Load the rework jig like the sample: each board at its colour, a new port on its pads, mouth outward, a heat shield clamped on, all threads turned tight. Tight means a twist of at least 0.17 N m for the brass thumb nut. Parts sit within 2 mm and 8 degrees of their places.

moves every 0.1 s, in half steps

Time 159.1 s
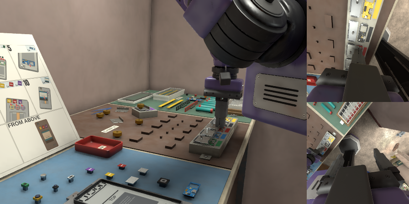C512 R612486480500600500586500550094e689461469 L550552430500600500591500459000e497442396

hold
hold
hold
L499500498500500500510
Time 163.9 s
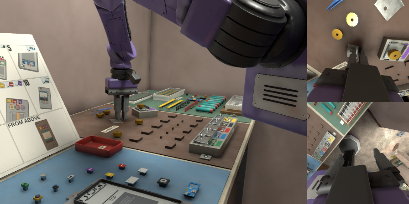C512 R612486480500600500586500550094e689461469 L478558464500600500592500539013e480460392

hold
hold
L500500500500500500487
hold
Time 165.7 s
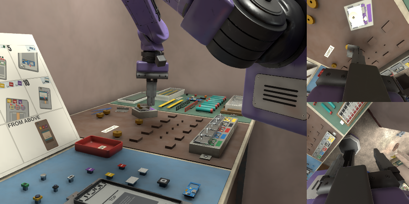C512 R612486480500600500586500550094e689461469 L502544458500600500600500509000e483450386

L652500459497548499500e530478523
L650500460499546498500
L650502460499546498500
L650500460499544498500
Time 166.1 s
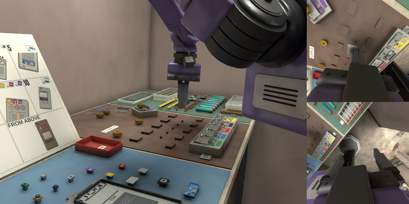C512 R612486480500600500586500550094e689461469 L529544451500600500598500479000e488446390

L650500460499540498500e556482548
L640502463500534500500e558486549
L624504467499526498500
L593512476499518498500
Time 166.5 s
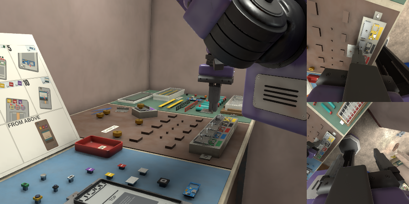C512 R612486480500600500586500550094e689461469 L550544445499600500592501462000e498443398

L563518484499512498500
L534518492
L516516496
hold
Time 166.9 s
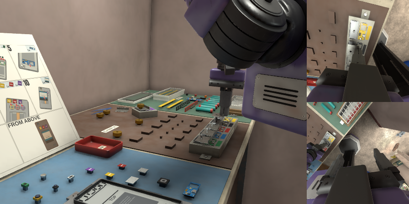C512 R612486480500600500586500550094e689461469 L556547444500600500591500458000e502443402

L502506499
hold
hold
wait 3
L500508500
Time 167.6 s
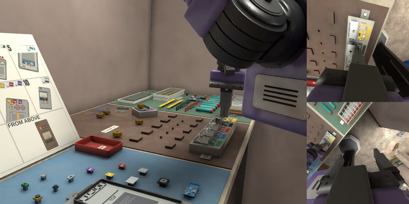C512 R612486480500600500586500550094e689461469 L556548444500600500591500458000e503443402

L500514500
L500520500
L500522500
L500518500
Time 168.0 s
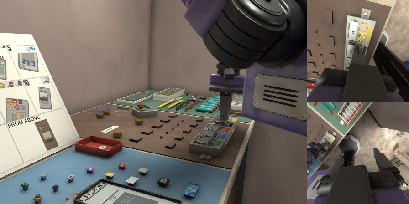C512 R612486480500600500586500550094e689461469 L556551444500600500591500458000e503444404

L500514500
L500508500
hold
hold
hold
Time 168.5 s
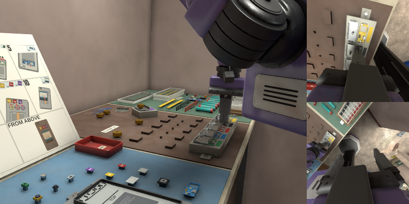C512 R612486480500600500586500550094e689461469 L556552444500600500591500458000e504445405

L499500498500500500510
L500500500500500500509
L500500500
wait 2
L500498500
